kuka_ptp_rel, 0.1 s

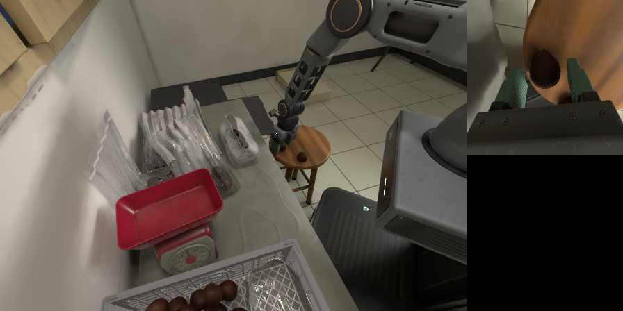R joints 23 79 85 12 14 -9, 477 -171 457, 6 3 -100, -43 -90 -5, 58. Torso joints 367. Camera 309 464 1089, 37 -57 -74, -87 -49 -6

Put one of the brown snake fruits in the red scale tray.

PTP_REL {A1 -0.03, A2 0.64, A3 -0.69, A4 -0.04, A5 0.03, A6 0.07}
GRIP(54.6)
